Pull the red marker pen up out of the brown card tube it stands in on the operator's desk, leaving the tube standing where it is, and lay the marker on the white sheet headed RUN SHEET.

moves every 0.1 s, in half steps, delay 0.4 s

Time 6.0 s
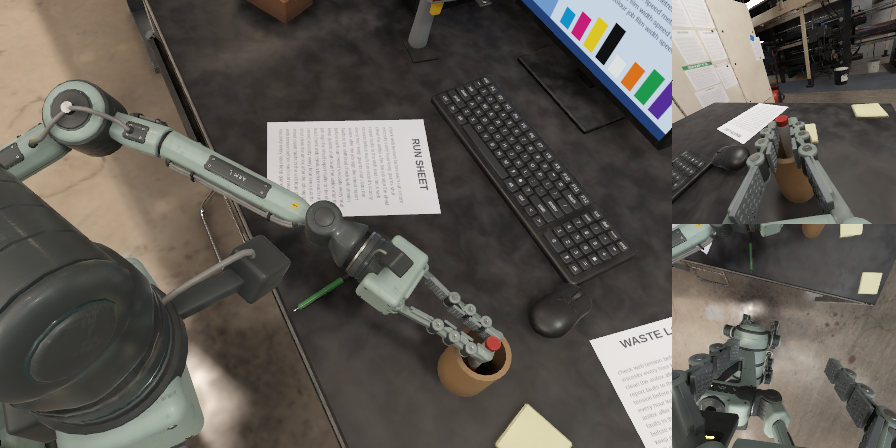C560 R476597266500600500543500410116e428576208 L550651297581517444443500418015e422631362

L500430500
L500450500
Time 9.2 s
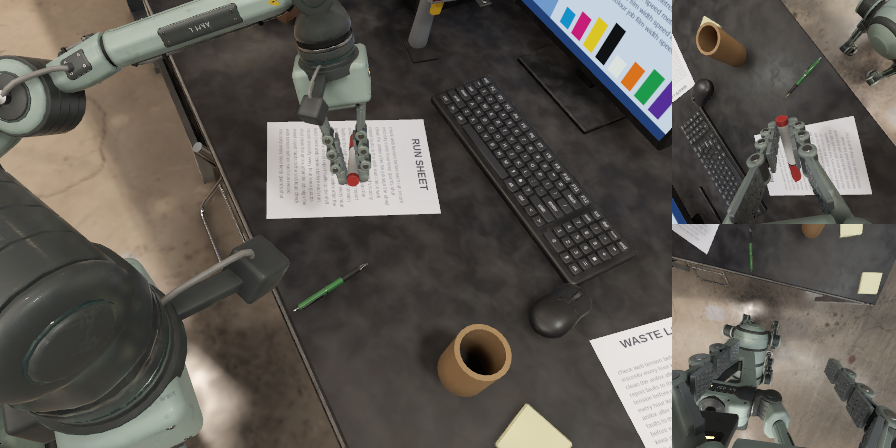C560 R476597266500600500543500410116e428576208 L508642354520596479402521503015e417611353

L493512509506504503500
L498504504502502500500
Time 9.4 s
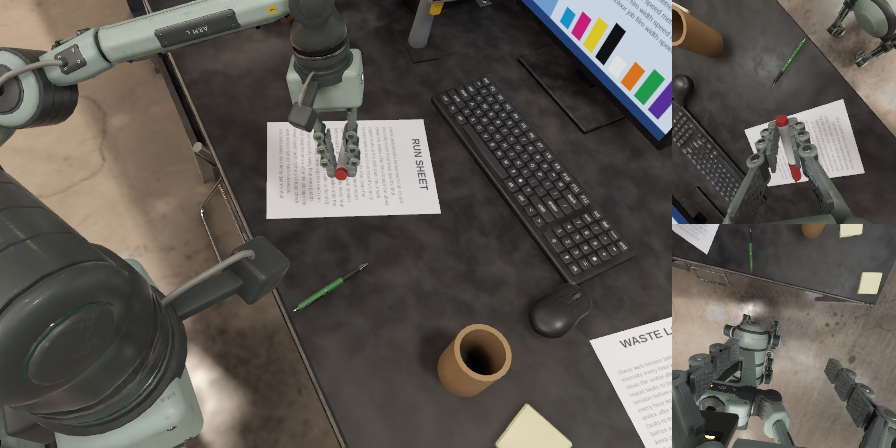C560 R476597266500600500543500410116e428577208 L505646358515598488402517512015e414610355

hold
hold
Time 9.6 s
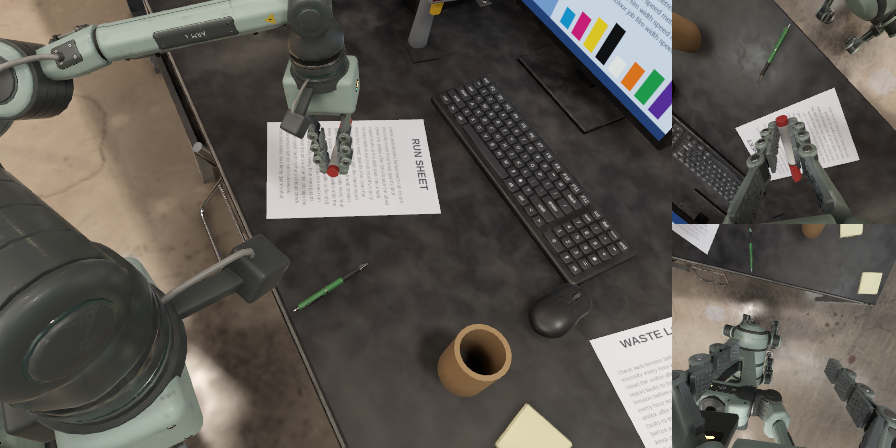C560 R476597266500600500543500410116e428576208 L503648361513599493402514516015e413610357

L499512508506504503500
L498530516511508505500
